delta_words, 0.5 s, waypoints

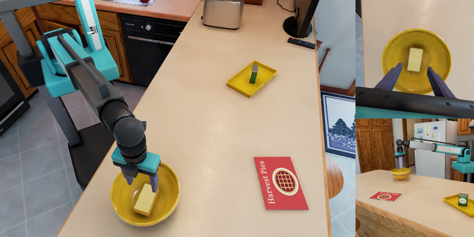R -126 735 376, 0 100 0, 95 0 -31, 75. Camera 877, -1 74 67, 100 2 0

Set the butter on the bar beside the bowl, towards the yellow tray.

R down 114 away 1
